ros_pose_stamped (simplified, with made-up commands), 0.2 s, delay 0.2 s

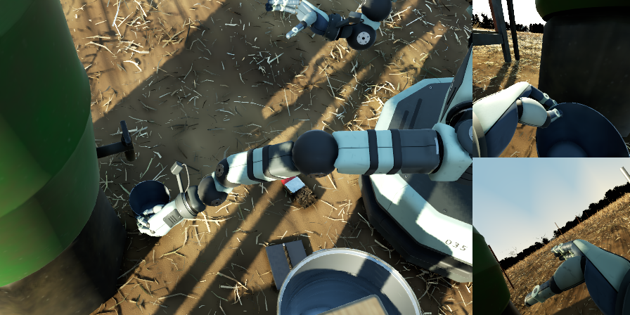R 545 24 461, 62 78 4, 75 -61 25, 81, tips 13 -10 103, 18 89 104, 3 90 105, -11 90 102. L 691 480 138, 80 -3 -61, -3 -100 0, 0, tips 14 -33 104, 18 -42 105, 6 -41 105, -11 -38 102. Camera 246 921 1194, 24 -54 -81, -90 -43 2
right_pose: {position: {x: 0.5449, y: 0.0238, z: 0.4607}, orientation: {x: -0.582, y: -0.377, z: -0.683, w: 0.228}}
right_gripper: {position: 0.0806}
right_thumb: {thumb_x: 0.0125, thumb_y: -0.0103, thumb_z: 0.1033}
right_index: {index_x: 0.0178, index_y: 0.0890, index_z: 0.1043}
right_middle: {middle_x: 0.0033, middle_y: 0.0896, middle_z: 0.1053}
right_ring: {ring_x: -0.0106, ring_y: 0.0899, ring_z: 0.1022}
left_pose: {position: {x: 0.6913, y: 0.4804, z: 0.1385}, orientation: {x: 0.896, y: -0.014, z: 0.444, w: 0.008}}
left_gripper: {position: 0.0000}
left_thumb: {thumb_x: 0.0140, thumb_y: -0.0332, thumb_z: 0.1039}
left_index: {index_x: 0.0176, index_y: -0.0422, index_z: 0.1055}
left_middle: {middle_x: 0.0057, middle_y: -0.0413, middle_z: 0.1048}
left_ring: {ring_x: -0.0108, ring_y: -0.0376, ring_z: 0.1015}

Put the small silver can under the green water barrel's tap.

right_pose: {position: {x: 0.5449, y: 0.0238, z: 0.4607}, orientation: {x: -0.582, y: -0.377, z: -0.684, w: 0.228}}
left_pose: {position: {x: 0.6995, y: 0.4897, z: 0.1109}, orientation: {x: 0.896, y: 0.004, z: 0.444, w: -0.005}}
left_thumb: {thumb_x: 0.0178, thumb_y: -0.0650, thumb_z: 0.0846}
left_index: {index_x: 0.0156, index_y: -0.0211, index_z: 0.0943}
left_middle: {middle_x: 0.0040, middle_y: -0.0318, middle_z: 0.0996}
left_ring: {ring_x: -0.0098, ring_y: -0.0347, ring_z: 0.0999}
